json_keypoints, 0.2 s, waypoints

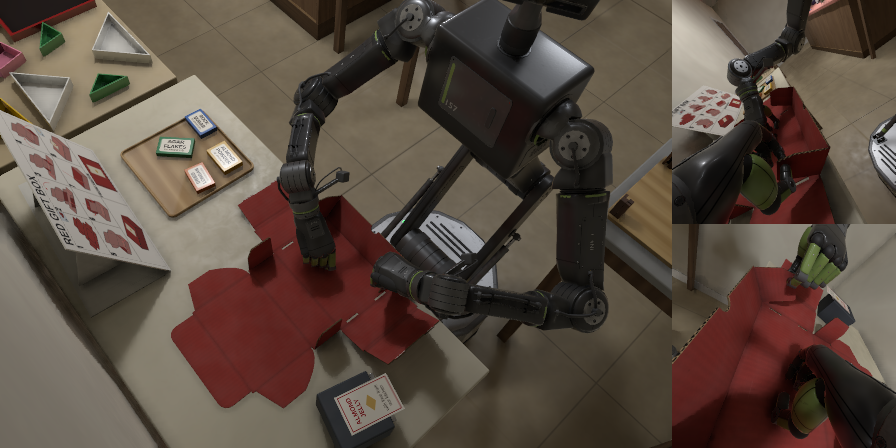R 460 -40 -5, 2 2 -100, 26 97 2, 9, tips 17 30 103, 18 65 104, 6 44 70, -10 41 62, -21 39 56. L 409 120 66, 1 -18 -98, -6 98 -18, 0, tips 19 -35 106, 19 -50 107, 6 -43 64, -10 -41 57, -21 -40 52. Base. Camera 881 418 1171, -37 -37 -85, -76 65 5
{"right": {"points": [458.2, -41.6, 115.0, 456.7, -53.7, -5.2, 464.2, -25.8, -4.7], "thumb": [16.9, 30.4, 102.7], "index": [18.0, 65.1, 104.2], "middle": [6.2, 43.5, 69.9], "ring": [-10.3, 41.1, 62.1], "little": [-21.3, 39.5, 56.3]}, "left": {"points": [407.5, 140.8, 184.3, 408.5, 129.6, 64.4, 409.8, 109.9, 67.9], "thumb": [19.2, -35.4, 105.5], "index": [19.4, -49.5, 107.4], "middle": [6.5, -43.2, 64.4], "ring": [-9.6, -40.7, 57.1], "little": [-21.3, -40.4, 52.2]}, "base": [0.0, 0.0, 0.000]}

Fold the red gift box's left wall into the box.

{"right": {"points": [456.5, -43.2, 97.9, 452.6, -59.4, -22.0, 460.9, -28.0, -22.2], "thumb": [17.0, 28.0, 106.2], "index": [16.9, 66.2, 107.5], "middle": [6.2, 43.5, 69.8], "ring": [-10.5, 41.2, 62.0], "little": [-20.9, 39.4, 56.1]}, "left": {"points": [431.8, 140.6, 172.2, 433.0, 129.7, 52.3, 433.7, 110.0, 55.7], "thumb": [19.1, -46.3, 99.8], "index": [22.5, -38.5, 99.2], "middle": [6.5, -44.2, 63.6], "ring": [-10.1, -41.2, 56.5], "little": [-21.3, -41.4, 51.3]}, "base": [0.0, -0.1, 0.000]}
